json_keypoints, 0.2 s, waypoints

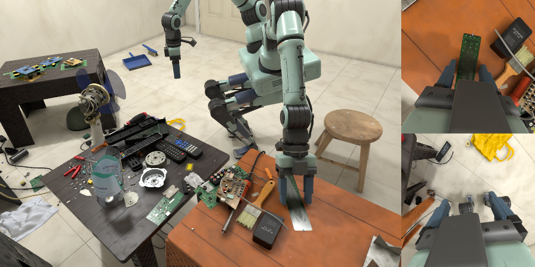R 358 61 560, 0 0 -100, 0 -100 0, 94. L 61 796 498, 5 53 -85, 99 -10 0, 56. Camera 332 1212 1091, -5 -78 -63, -99 10 -5
{"right": {"points": [358.4, 61.3, 679.5, 358.3, 118.3, 559.5, 358.4, 4.3, 559.5]}, "left": {"points": [54.7, 732.7, 599.3, 99.2, 792.1, 497.6, 23.2, 800.1, 497.7]}}

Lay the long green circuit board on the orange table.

{"right": {"points": [358.3, 61.6, 679.6, 358.2, 118.5, 559.6, 358.3, 4.5, 559.6]}, "left": {"points": [54.2, 732.1, 599.4, 98.6, 791.3, 497.6, 22.7, 799.2, 497.6]}}
